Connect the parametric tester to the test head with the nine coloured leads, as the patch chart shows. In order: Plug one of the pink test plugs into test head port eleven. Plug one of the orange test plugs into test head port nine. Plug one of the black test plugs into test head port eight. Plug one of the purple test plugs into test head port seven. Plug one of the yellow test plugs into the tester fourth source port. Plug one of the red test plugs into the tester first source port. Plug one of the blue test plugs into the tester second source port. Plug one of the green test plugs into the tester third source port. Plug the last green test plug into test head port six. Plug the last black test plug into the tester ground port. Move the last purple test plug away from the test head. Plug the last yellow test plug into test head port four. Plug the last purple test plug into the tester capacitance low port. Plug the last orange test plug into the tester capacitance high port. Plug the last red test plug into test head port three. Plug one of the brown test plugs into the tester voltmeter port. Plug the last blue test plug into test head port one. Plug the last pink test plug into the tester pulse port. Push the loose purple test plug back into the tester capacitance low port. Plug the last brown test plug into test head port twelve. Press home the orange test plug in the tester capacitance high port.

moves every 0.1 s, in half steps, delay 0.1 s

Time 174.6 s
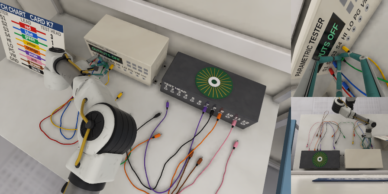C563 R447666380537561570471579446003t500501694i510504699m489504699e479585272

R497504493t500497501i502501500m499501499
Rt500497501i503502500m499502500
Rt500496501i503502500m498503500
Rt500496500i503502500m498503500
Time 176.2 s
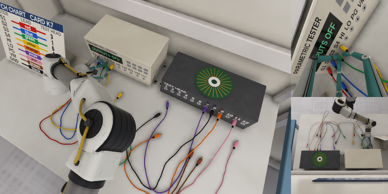C563 R447667378539557572473582450013t500495695i516507698m486506699e478585272

R491506488507500495500t500502499i500501501m500501500e487498505
R491506488508500494500e487498505
R490504490508500494500i499501500e488504506
R490502491507500495500t500502499
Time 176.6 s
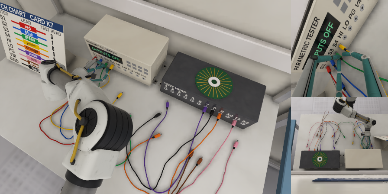C563 R446668376541553575475585454012t500495694i516507700m486506699e476584273

R493500494i499500499
R495502497t500489505i495499500m504500501
R498502498
R497502497t500489504i496499500m504499500
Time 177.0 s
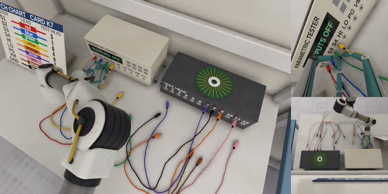C563 R445668376541550576476587456013t500490697i513508699m488506699e475585273

R497502497t500497501i496497500m505498500
Ri496497500m505498500
Rt500499500m505498500
Rt500499500i499500500m500501499
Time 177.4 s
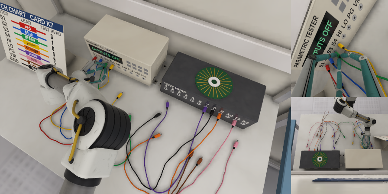C563 R445669375541550576476587456011t500484699i509505700m492504700e475585273

Rt500504499i494497498m507497497
Rt500506499i492496497m509496497
Ri493496497
Rt500504499
Rt500504499i493496497m508496497
hold
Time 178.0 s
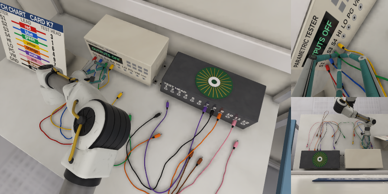C563 R445669375541550576476587456008t500486699i508504699m493503700e475585273

Rt500505499i492496497m509496497
R498492500t500506498m510495496
R498488500i491495496
R498484502
